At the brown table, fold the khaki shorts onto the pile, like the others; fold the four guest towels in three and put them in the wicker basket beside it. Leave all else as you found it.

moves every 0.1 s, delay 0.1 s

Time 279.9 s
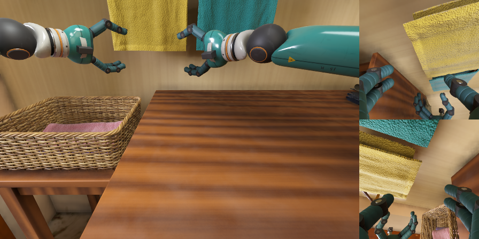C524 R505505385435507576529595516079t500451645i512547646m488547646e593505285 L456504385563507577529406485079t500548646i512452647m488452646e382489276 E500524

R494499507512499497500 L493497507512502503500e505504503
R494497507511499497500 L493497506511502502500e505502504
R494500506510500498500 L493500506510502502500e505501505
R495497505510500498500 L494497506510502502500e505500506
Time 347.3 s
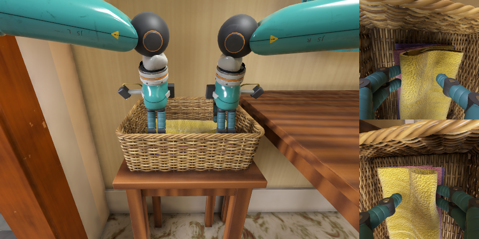C524 R526552353500595532500532405053t500464645i512534646m488535646e590488293 L487552352500595532500468595054t500536646i512465647m488465647e422483300 E500524

R500491500 L500490499e499491502
R500488500499501500500 L500488499499500500500
R500487499498501500500 L500487499498500500500
R500485500 L500486500
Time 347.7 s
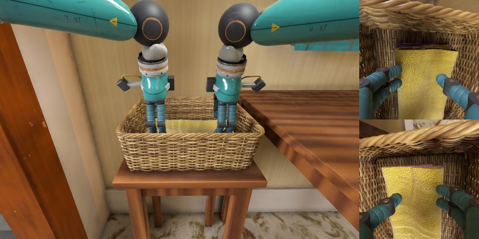C524 R526548352500595531499531405053t500464645i512534646m488535646e590486294 L487548352500595531500469595054t500536646i512465647m488465647e421480301 E500524

R500486500499500500500 L500486500499500500500
R500485500e500489502 L500485500
R500483501499500500500 L499483502499500500500
R501482503499500501500 L498481503499501499500
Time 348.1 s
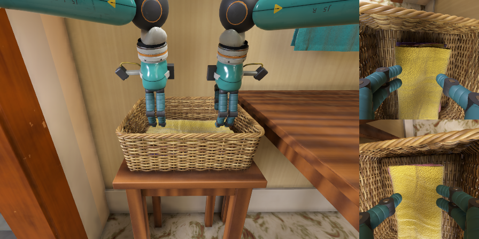C524 R527541352500595530499530405053t500464645i512534646m488535646e590483295 L487541352500595530500470595054t500536646i512465647m488465647e421477301 E500524

R502481505499499502500 L498480504
R503477506499499502500 L498478506500500498500
R503476507499500502500 L497477508499500498500
R503478508500500502500 L496478508499501498500
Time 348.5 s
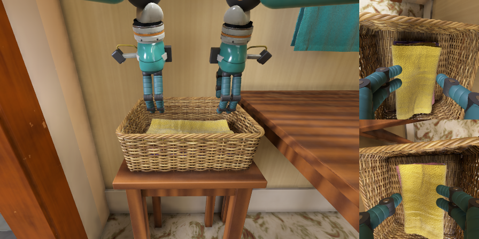C524 R528532354497596528499528404053t500464645i512534646m488535646e591478295 L486533354503596529500471596054t500536646i512466647m488465647e420473301 E500524

R503479508500499502500 L496479507500501497500
R503481507500499502500 L497481507
R503484506500500502500 L498484506500501498500
R502488505499500502500 L499488504
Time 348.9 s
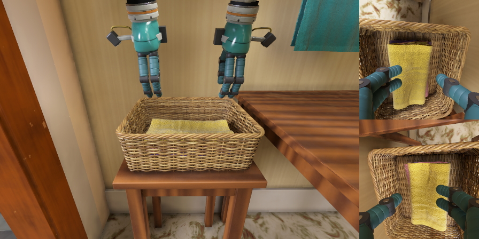C524 R529524357494596528499528404053t500464645i512534646m488535646e591474295 L485524357506596528500472596054t500536646i512466647m488465647e418469301 E500524

R501494503 L499493503
hold
hold
R500500499
hold
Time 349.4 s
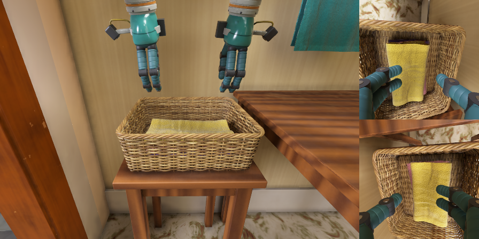C524 R529521358493596527499527404053t500464645i512534646m488535646e591473295 L485521358507596528501472596054t500536646i512466647m488465647e418467301 E500524

B500499500
B500496500
B500493500
B500489500
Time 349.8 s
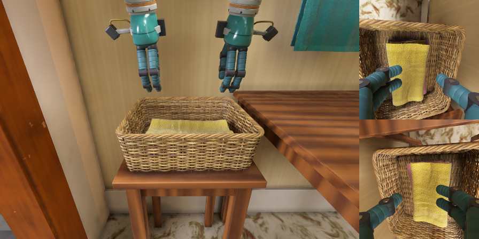C524 R529521358493596527499527404053t500464645i512534646m488535646e592473295 L485521358507596528501472596054t500536646i512466647m488465647e418467301 E500524

B500486500
L500500500 B500483500
B500480500
B500478501
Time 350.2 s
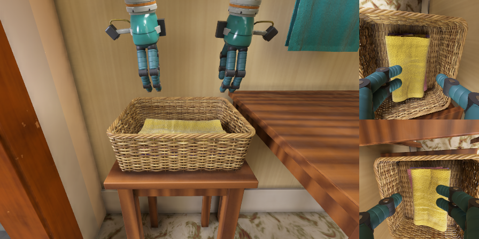C524 R529521358493596527499527404053t500464645i512534646m488535646e592473295 L485521358507596528501472596054t500536646i512466647m488465647e418467301 E500524

B500475501
B500473500
B500471500
B499469500
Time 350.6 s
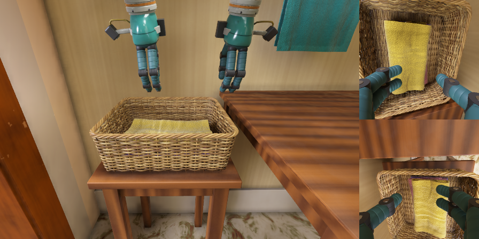C524 R529521358493596527499527404053t500464645i512534646m488535646e592473295 L484521358507596528501472596054t500536646i512466647m488465647e418467301 E500524

B499467501
B500465501
B500464501
B500463500
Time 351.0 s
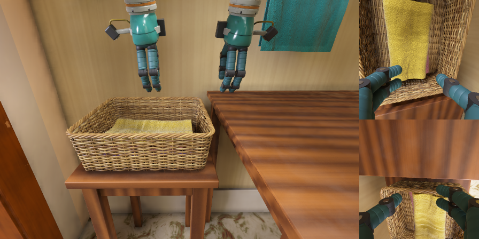C524 R529521358493596527499527404053t500464645i512534646m488535646e592473296 L484521358507596528501472596054t500536646i512466647m488465647e418467301 E500524

B500462500
R500500500 B500461500
B500460501
B500460501
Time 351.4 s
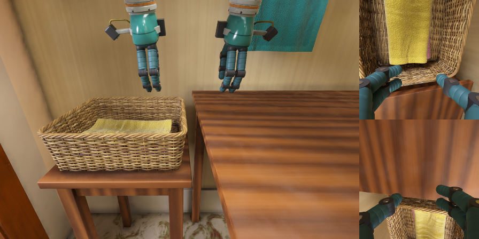C524 R529521358493596527499527404053t500464645i512534646m488535646e592473295 L484521358507596528501472596054t500536646i512466647m488465647e418467301 E500524

B500460501
B500461500
B499461500
B499462500
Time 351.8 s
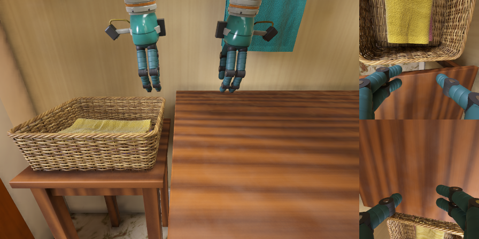C524 R529521358493596527499527404053t500464645i512534646m488535646e591473295 L484521358507596528501472596054t500536646i512466647m488465647e418467301 E500524

B500463501
B500465501
B500466501
B500468500
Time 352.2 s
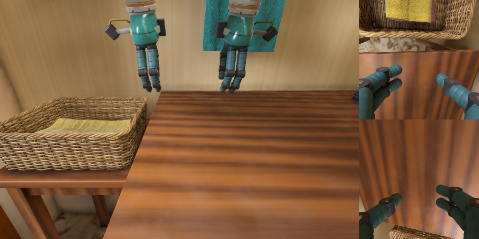C524 R529521358493596527499527404053t500464645i512534646m488535646e591473295 L484521358507596528501472596054t500536646i512466647m488465647e418467301 E500524

B500470500
B500472500
B500474501
B500477501
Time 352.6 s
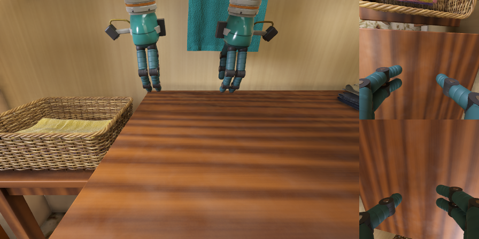C524 R529521358493596527499527404053t500464645i512534646m488535646e591473295 L484521358507596528501472596054t500536646i512466647m488465647e418467301 E500524

B500479500
B500482500
B500485500
B500488500
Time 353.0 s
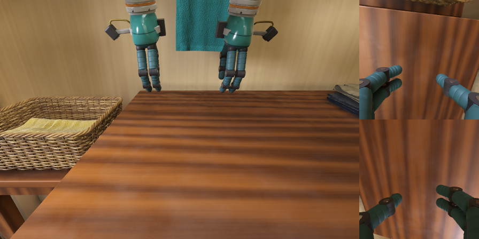C524 R529521358493596527499527404053t500464645i512534646m488535646e591473295 L484521358507596528501472596054t500536646i512466647m488465647e418467301 E500524

B500491500
B500494500
hold
hold
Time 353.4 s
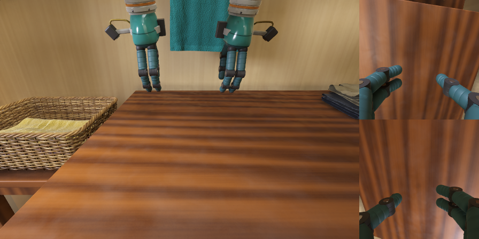C524 R529521358493596527499527404053t500464645i512534646m488535646e591473295 L484521358507596528501472596054t500536646i512466647m488465647e418467301 E500524

hold
R501499501502499501500t500494500i500506500m500506500 L500499501502501498500t500506500i500494500m500494500
R503497503505498503500t500487500i500513500m500513500 L501497503505503496500t500513500i500487500m500487500
R503496504507497504500 L502496504507504495500
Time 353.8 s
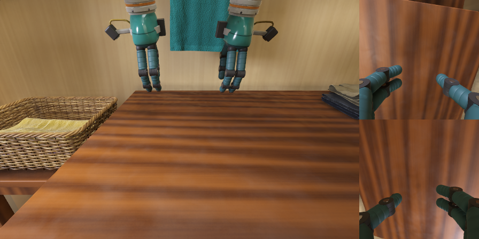C524 R529521358492596528499528404055t500463645i512535646m488535646e592473295 L485521359508595529501471596055t500536646i512465647m488464647e417468301 E500524

R503496504507497504500 L501496504507504494500
R503495505508496504500 L501496504508505493500
R505495506509495505500 L501494506509506492500
R505494506510495506500 L502494506510507491500
